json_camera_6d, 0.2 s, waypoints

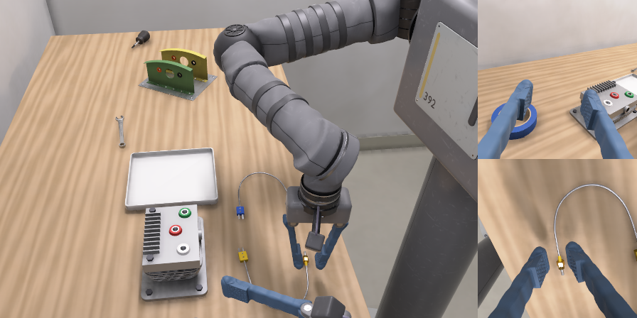R 127 180 831, 0 76 65, -100 -1 2, 22. L -27 195 596, -87 -18 47, 49 -50 71, 60. Camera 731, 0 -76 -65
{"right": {"position": [0.127, 0.180, 0.831], "rotation": [-0.026, 0.651, -0.759, -1.000, -0.014, 0.023], "gripper": 0.022}, "left": {"position": [-0.027, 0.195, 0.596], "rotation": [-0.110, -0.845, -0.524, 0.488, -0.505, 0.712], "gripper": 0.060}}

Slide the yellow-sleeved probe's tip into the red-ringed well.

{"right": {"position": [0.128, 0.200, 0.849], "rotation": [-0.027, 0.650, -0.759, -1.000, -0.014, 0.023], "gripper": 0.022}, "left": {"position": [-0.027, 0.195, 0.596], "rotation": [-0.110, -0.845, -0.524, 0.489, -0.505, 0.712], "gripper": 0.060}}
